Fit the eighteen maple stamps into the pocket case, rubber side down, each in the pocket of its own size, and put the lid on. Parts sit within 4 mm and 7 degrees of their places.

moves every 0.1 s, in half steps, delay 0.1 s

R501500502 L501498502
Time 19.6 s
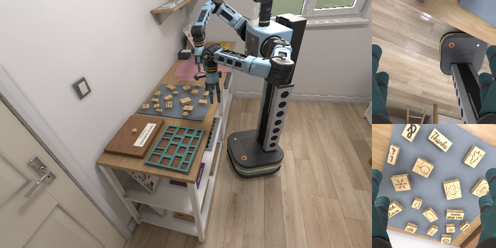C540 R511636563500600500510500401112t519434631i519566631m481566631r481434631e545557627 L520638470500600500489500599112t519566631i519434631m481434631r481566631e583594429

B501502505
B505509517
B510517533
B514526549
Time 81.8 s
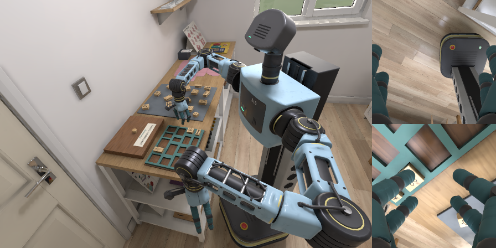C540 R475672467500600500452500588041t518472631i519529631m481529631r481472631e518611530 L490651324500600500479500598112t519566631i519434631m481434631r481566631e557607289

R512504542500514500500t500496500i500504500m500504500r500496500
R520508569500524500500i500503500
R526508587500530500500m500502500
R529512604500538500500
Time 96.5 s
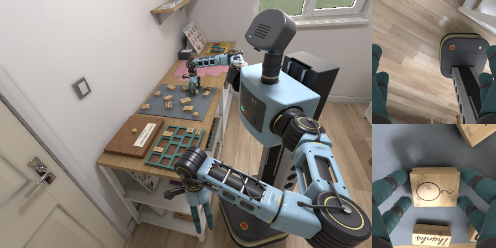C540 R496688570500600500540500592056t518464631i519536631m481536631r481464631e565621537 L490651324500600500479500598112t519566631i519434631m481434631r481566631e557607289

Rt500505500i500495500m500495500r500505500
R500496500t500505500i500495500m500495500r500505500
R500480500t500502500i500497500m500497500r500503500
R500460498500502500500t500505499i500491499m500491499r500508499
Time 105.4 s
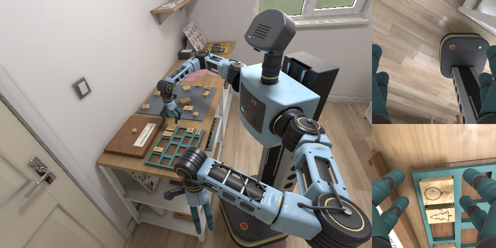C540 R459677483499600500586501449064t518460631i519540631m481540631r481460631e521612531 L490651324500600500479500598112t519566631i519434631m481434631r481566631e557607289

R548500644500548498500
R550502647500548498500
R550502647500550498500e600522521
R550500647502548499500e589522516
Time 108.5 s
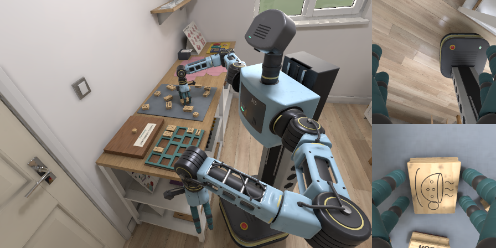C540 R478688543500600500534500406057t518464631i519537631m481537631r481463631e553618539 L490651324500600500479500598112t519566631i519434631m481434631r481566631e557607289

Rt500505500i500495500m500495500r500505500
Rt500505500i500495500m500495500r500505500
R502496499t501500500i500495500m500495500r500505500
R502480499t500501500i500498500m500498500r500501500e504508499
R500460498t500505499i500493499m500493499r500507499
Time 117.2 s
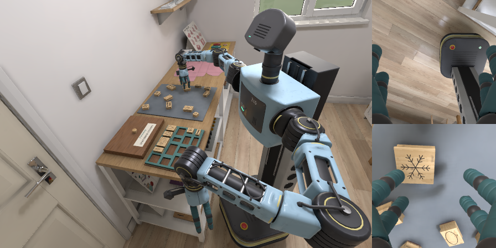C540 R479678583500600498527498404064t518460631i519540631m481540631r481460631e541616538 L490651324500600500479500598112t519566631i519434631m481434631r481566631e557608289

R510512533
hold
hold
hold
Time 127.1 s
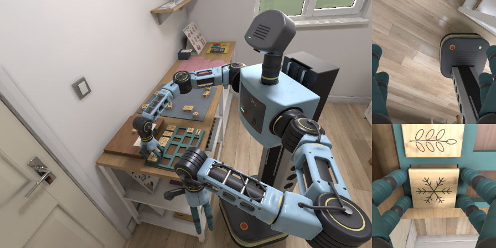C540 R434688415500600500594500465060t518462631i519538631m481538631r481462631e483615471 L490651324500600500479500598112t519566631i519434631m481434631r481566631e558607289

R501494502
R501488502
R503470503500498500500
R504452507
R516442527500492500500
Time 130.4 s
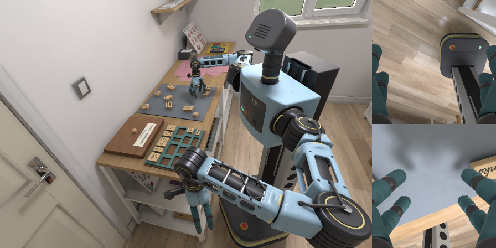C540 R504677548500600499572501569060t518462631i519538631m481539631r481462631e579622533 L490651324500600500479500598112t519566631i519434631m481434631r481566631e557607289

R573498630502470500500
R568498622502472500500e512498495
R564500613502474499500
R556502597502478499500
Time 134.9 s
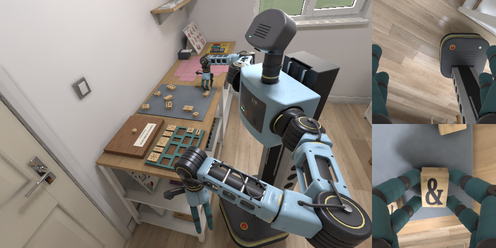C540 R522688579500600500552500585027t518479631i519523631m481522631r481478631e581623532 L490651324500600500479500598112t519566631i519434631m481434631r481566631e557607289

R500460498t500505498i500492497m500491497r500508497
R497436487t500508497i500486496m500486495r500514496
R491426471500498500500t500509497i500485496m500485495r500515495
R476438438500496500500i500486496e514488495
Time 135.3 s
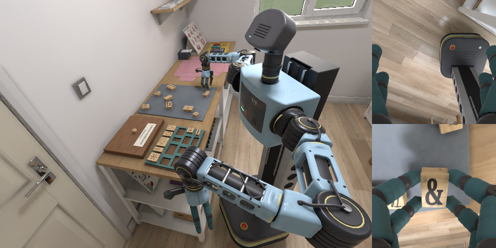C540 R521682579500600500552500585025t518480631i519522630m481521631r481479631e581622532 L490651324500600500479500598112t519566631i519434631m481434631r481566631e557607289

R462460406500496500500e514498493
R450480380500494500500e510506494
R444492368e505504497
R442498362498494500500e491506504
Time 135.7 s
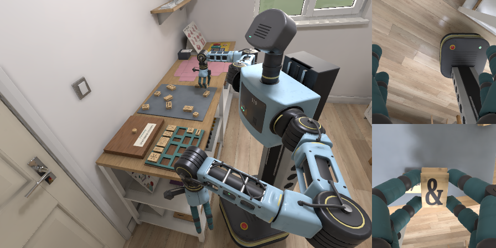C540 R515676564500600501550499587025t518480630i519521631m481520631r481479631e584620531 L490651324500600500479500598112t519566631i519434631m481434631r481566631e557607289

R442500360
R440500359496494501500
R440498359498494501500e458502518
R440498359498494501500e449502522
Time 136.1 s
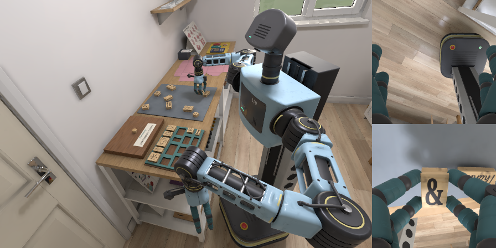C540 R504676540500600501547499588025t518480630i519521631m481520631r481479631e580620532 L490651324500600500479500598112t519566631i519434631m481434631r481566631e557607289

R441498357498494501500e434500525
R443500358e417494527
R442500360498494500500e402490527
R442500360e387492523
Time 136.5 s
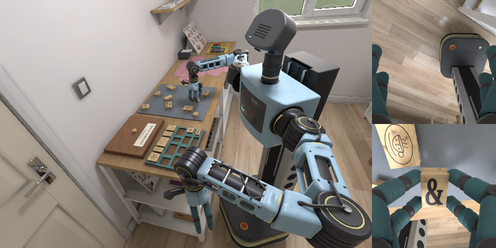C540 R496675520500600501545499589025t518480630i519521631m481520631r481479631e572620536 L490651324500600500479500598112t519566631i519434631m481434631r481566631e557607289

R440498359498494501500
R440498359498494501500
R443498358498494501500
R443500358498494501500
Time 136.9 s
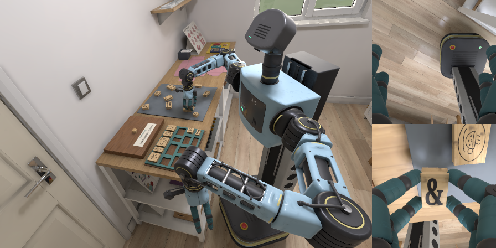C540 R486675498500600501542499591025t518480630i519521631m481520631r481479631e553618539 L490651324500600500480500598112t519566631i519434631m481434631r481566631e557607289

R443500358
R442500360498494501500
R442498360
R442498360498494501500e358474423
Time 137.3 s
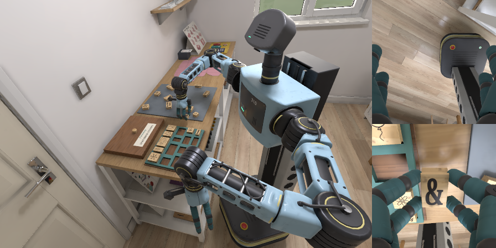C540 R476676476500600501539499592025t518480630i519521631m481520631r481479631e528613535 L490651324500600500480500598112t519566631i519434631m481434631r481566631e557607289

R444498362498494501500e366474409
R447500373
R454504387498496501500
R467520418
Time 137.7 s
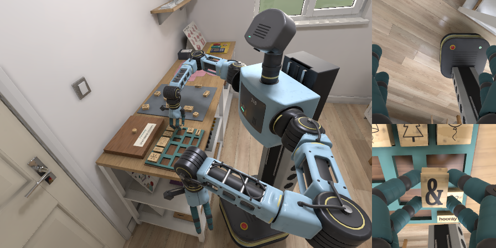C540 R467676455501600501537499593025t518480630i519521631m481520631r481479631e507609522 L490651324500600500480500598112t519566631i519434631m481434631r481566631e558606289

R479532445498498501500
R491536471
R497532487
R499520496
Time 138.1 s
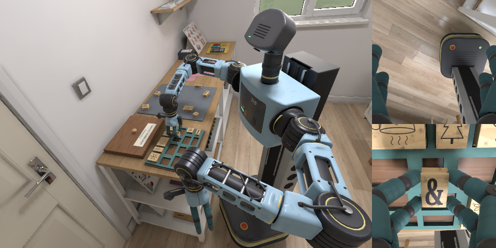C540 R464680446501600500536500593025t518480630i519521631m481520631r481479631e498610513 L490651324500600500479500598112t519566631i519434631m481434631r481566631e558606289

hold
hold
hold
hold
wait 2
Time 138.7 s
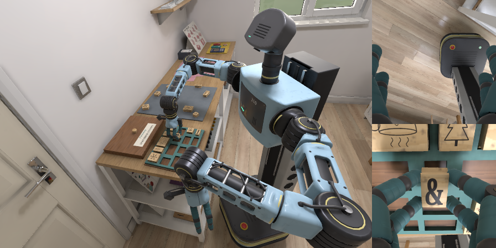C540 R463682445500600500536500593025t518480630i519521631m481520631r481479631e497611512 L490651324500600500479500598112t519566631i519434631m481434631r481566631e558606289

R501498502
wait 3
R503508503500496500500
R503516503500494500500
R503522503500494500500
R502522500
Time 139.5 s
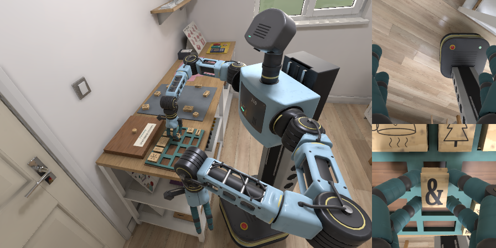C540 R463684446500600500534500594025t518480630i519521631m481520631r481479631e498611512 L490651324500600500479500598112t519566631i519434631m481434631r481566631e558606289

R502524500
R502522500
R502516500
hold
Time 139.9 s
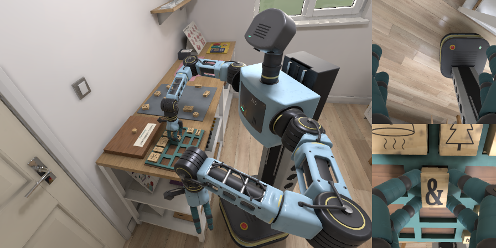C540 R463687446500600500533500595025t518480630i519521631m481520631r481479631e497613512 L490651324500600500479500598112t519566631i519434631m481434631r481566631e558606289

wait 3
Rt500504499i500493498m500492498r500507498
Rt500499500i500499500m500499500r500499500
Rt500498500i500502500m500502500r500498500
Rt500496500i500504500m500504500r500496500
Ri500504500m500504500
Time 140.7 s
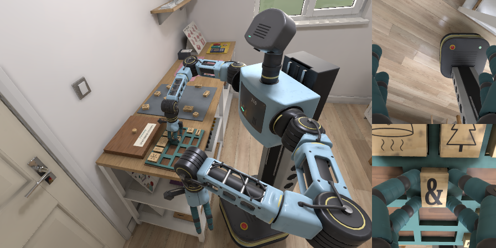C540 R463688446500600500533500594029t518478631i519523631m481522631r481477631e497613512 L490651324500600500479500598112t519566631i519434631m481434631r481566631e558606289

hold
Rt500498500i500501500m500502500
Rr500499500
R501496502t500498500m500501500
R501492502
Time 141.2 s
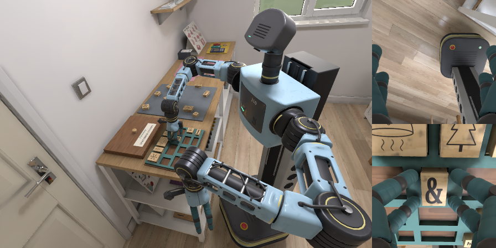C540 R463688446500600500533500594035t518475631i519526631m481526631r481474631e497613512 L490651324500600500479500598112t519566631i519434631m481434631r481566631e558606289

R503478503r500499500
R503458503500498500500
R510444519500494500500
R517442548500488500500
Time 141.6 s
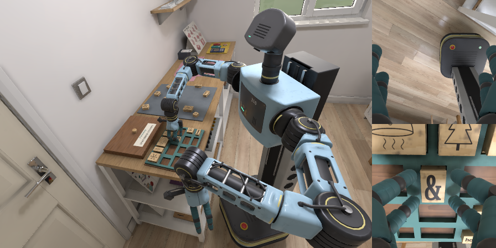C540 R464684446500600500532500595036t518473631i519526631m481526631r481474631e498611513 L490651324500600500479500598112t519566631i519434631m481434631r481566631e558606289

R529454582500484500500
R538472613500480500500
R545488633500478500500
R549496642502476499500
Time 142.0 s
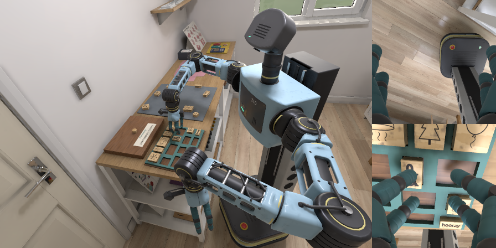C540 R468677459500600499524501597036t518473631i519526631m481526631r481474631e511611525 L490651324500600500479500598112t519566631i519434631m481434631r481566631e558606289

R552498645502474499500
R555500644502474499500
R563500635502476499500e643524546
R573500621500476498500e643530532
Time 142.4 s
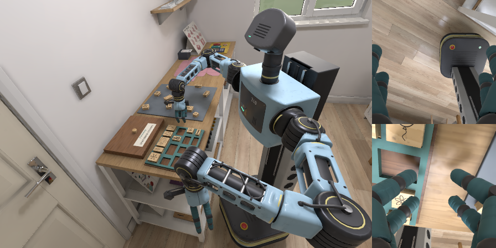C540 R474677479499600499512501599036t518473631i519526631m481526631r481473631e527613534 L490651324500600500479500598112t519566631i519434631m481434631r481566631e558606289

R583500597502478499500
R586502567500480498500
R578508542502486499500
R560516523500490498500
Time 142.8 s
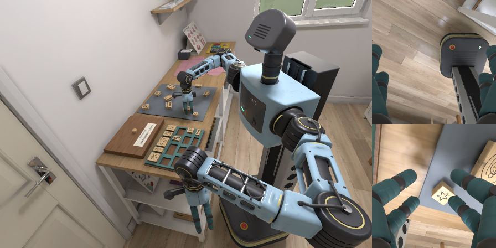C540 R486677496499600499500501600036t518473631i519526631m481526631r481473631e550617539 L490651324500600500479500598112t519566631i519434631m481434631r481566631e557607289

R538518512
hold
R510506502
hold
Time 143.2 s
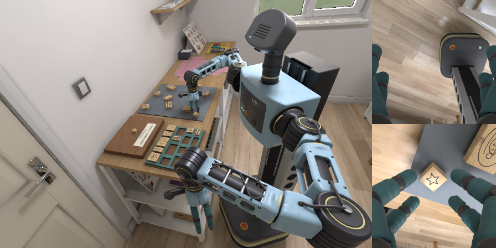C540 R494679499500600500495500600036t518473631i519526631m481526631r481473631e559618538 L490651324500600500479500598112t519566631i519434631m481434631r481566631e557607289

hold
hold
R502510499t500504500i500496500m500495500r500505500
R503524497
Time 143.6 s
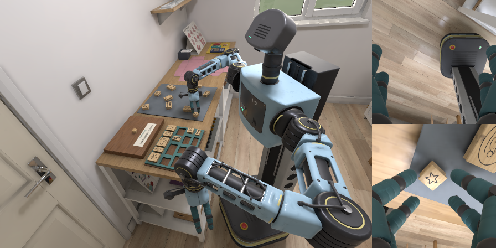C540 R494680499500600500495500600036t518473631i519526631m481526631r481474631e559618538 L490651324500600500480500598112t519566631i519434631m481434631r481566631e557607289

R501534496t500504500i500496500m500495500
R500538498t500501500i500498500m500498499
R502534499502498500500t500504499i500493498m500493498r500507498e490506500
R502528499t500501500i500498500m500497499r500502500e494506500
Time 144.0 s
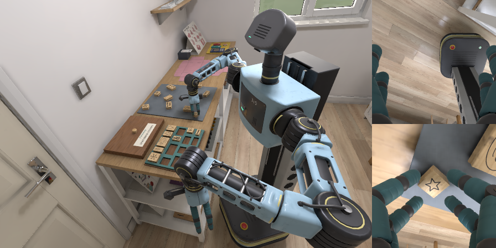C540 R494685499501600500495500600028t518478631i519522631m481521631r481478631e558618539 L490651324500600500479500598112t519566631i519434631m481434631r481566631e557607289

R502518499t500504499i500493498m500492498r500507498e500504502
R502508500500500502500t500500501i500499500m500499500r500501500
R502502500i500502501m500504501r500498501
hold
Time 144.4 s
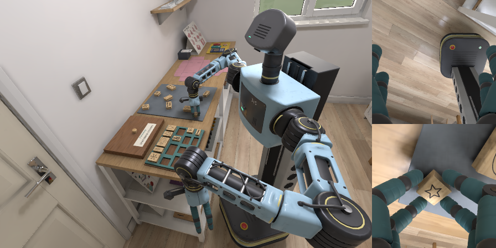C540 R494688498500600500495500600021t518480631i519517630m481516630r481483630e558618539 L490651324500600500479500598112t519566631i519434631m481434631r481566631e557607289

Rm500504501
hold
Rt500505500i500496500m500496500r500504500
R502500500
R502502500t500505500i500495500r500505500
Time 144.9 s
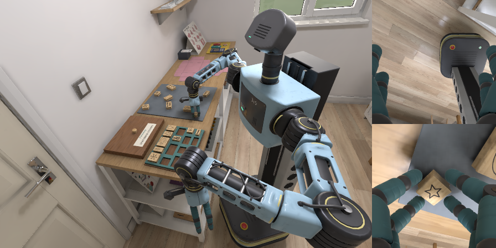C540 R494688498500600500495500600023t518480631i519519631m481520631r481481631e558618539 L490651324500600500479500598112t519566631i519434631m481434631r481566631e557607289

Rt500505500i500496500m500496500r500505500
Rt500505500i500496500m500496500r500504500
Rt500505500i500496500r500505500
Rt500505500i500496500m500496500r500505500
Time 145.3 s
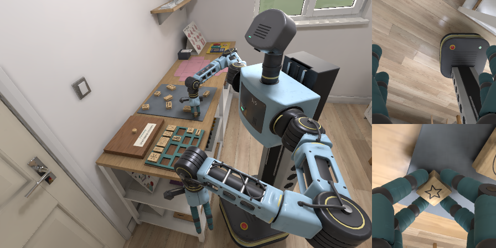C540 R494688499500600500495500600011t518487631i519514631m481515631r481487631e558618539 L490651324500600500479500598112t519566631i519434631m481434631r481566631e557607289

Rt500501500i500499500m500499500r500501500
R502490499t500504497i500493497m500494497r500506497
R502472500t500507496i500488495m500488495r500511495
R497450495500504500500t500509495i500486493m500486493r500514493
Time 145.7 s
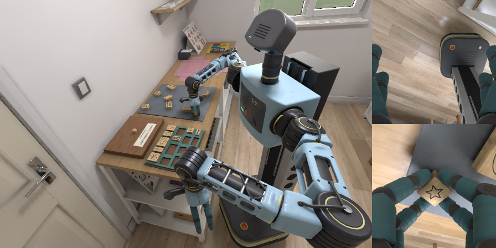C540 R494688498500600500495500600006t518490631i519512631m481513631r481489631e558618539 L490651324500600500479500598112t519566631i519434631m481434631r481566631e557607289

R490432489500514500500t500507497i500487494m500487494
R474434473500524500500i500488495
R450450452500536500500i500489495
R435470432500544500500
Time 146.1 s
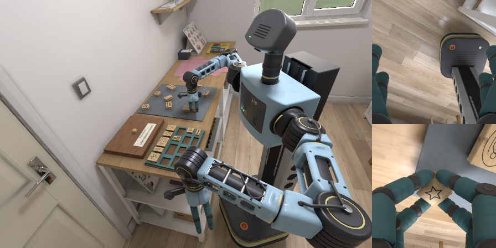C540 R491677495500600500506500600002t519491630i519510630m481512630r481489630e553618539 L490651324500600500479500598112t519566631i519434631m481434631r481566631e557607289

R429486414500548500500
R438494402500548500500
R455498392500548500500
R475498386500548502500
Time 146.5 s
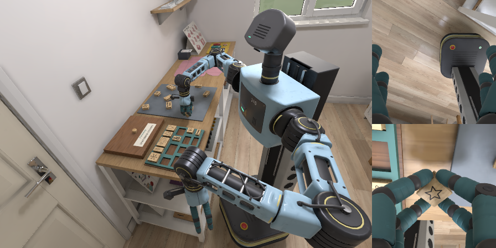C540 R481676483501600500528499596002t519491630i519510630m481512630r481489630e537615537 L490651324500600500480500598112t519566631i519434631m481434631r481566631e557607289

R495498381500548502500
R507498380498548501500e402478448
R514500380498548501500e402476440 Le500502500
R516500380498548501500
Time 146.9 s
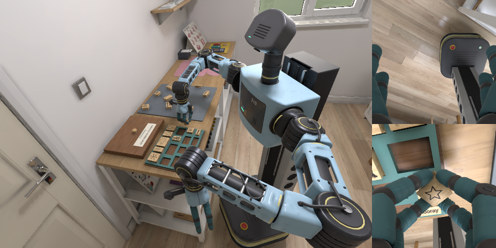C540 R479675462500600501556499583002t519491630i519510630m481512630r481489630e515611528 L490651324500600500479500598112t519566631i519434631m481434631r481566631e558606289

R518500381498548501500
R518498381498548500500
R520498381498548500500
R519500383498548500500
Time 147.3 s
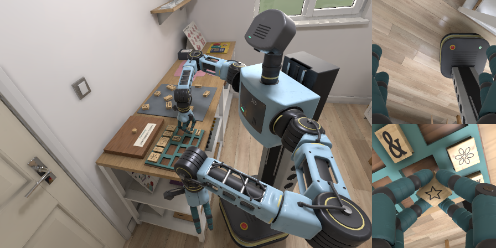C540 R482676443500600501576499566002t519491630i519510630m481512630r481489630e500608515 L490651324500600500479500598112t519566631i519434631m481434631r481566631e557607289

R518502389498546501500
R515512407498540501500e448496413
R510528435498532501500
R507536463498522500500
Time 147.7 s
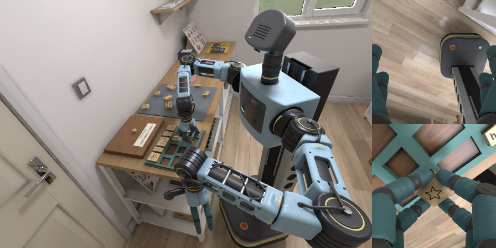C540 R484677428500600501588500548002t519492630i519510630m481512630r481489630e492608504 L490651324500600500479500598112t519566631i519434631m481434631r481566631e557607289

R504536483
R503526495
Rt499504499i501491497m501489496r501512495
R501506502500500502500t499502500i501494498m501491497r501509496
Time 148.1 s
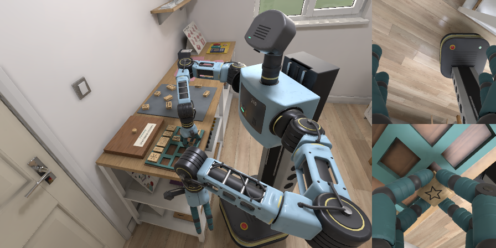C540 R484682424501600500591499542002t519491630i519510630m481512630r481489630e489609498 L490651324500600500480500598112t519566631i519434631m481434631r481566631e558607289

Ri501494498m501491497r501509496
Rt499503499i501494498m501491497r501510496
Ri501494497m501491496r501510495
hold
